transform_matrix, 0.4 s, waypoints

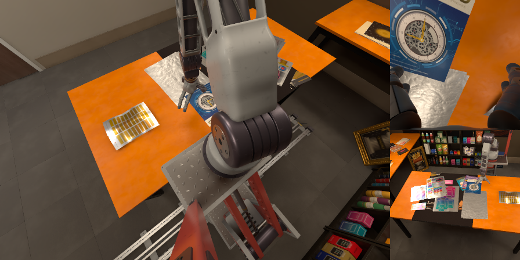R 586 -107 99, 1 0 -100, -37 93 0, 126, tips 18 -97 130, 18 97 132, -18 97 132, -18 -98 132. Base. Camera 190 156 725, 32 -23 -92, -59 -81 0
matrix: -0.930 -0.367 0.006 0.586 -0.367 0.930 0.000 -0.107 -0.005 -0.002 -1.000 0.099; gripper: 0.126; thumb: 0.018 -0.097 0.130; index: 0.018 0.097 0.132; middle: -0.018 0.097 0.132; ring: -0.018 -0.098 0.132
base: 0.000 0.000 0.000

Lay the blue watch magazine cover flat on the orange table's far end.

matrix: -1.000 0.002 0.001 0.548 0.002 1.000 -0.002 -0.227 -0.001 -0.002 -1.000 0.100; index: 0.018 0.098 0.131; middle: -0.018 0.098 0.131; ring: -0.018 -0.098 0.131
